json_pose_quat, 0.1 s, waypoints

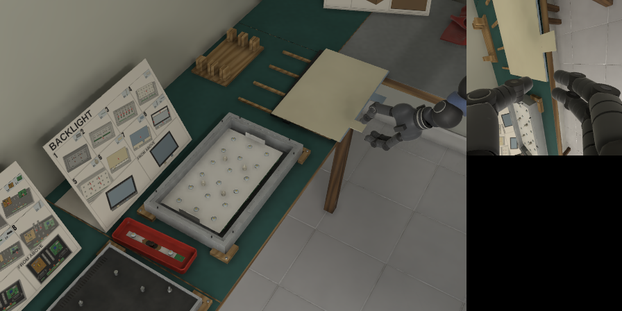R 754 -514 95, 73 -9 -67, -65 19 -74, 30, tips 0 -30 177, 15 24 178, -15 23 178. Base. Camera 440 742 1304, 37 -57 -74, -84 -54 0
{"arm": {"position": [0.754, -0.514, 0.095], "rotation": [0.286, -0.568, 0.717, -0.287], "gripper": 0.030, "thumb": [0.000, -0.030, 0.177], "index": [0.015, 0.024, 0.178], "middle": [-0.015, 0.023, 0.178]}, "base": [0.000, 0.000, 0.000]}

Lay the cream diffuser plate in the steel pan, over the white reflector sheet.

{"arm": {"position": [0.744, -0.562, 0.084], "rotation": [0.316, -0.613, 0.654, -0.310], "gripper": 0.029, "thumb": [0.000, -0.029, 0.177], "index": [0.015, 0.023, 0.178]}, "base": [-0.001, 0.000, 0.000]}
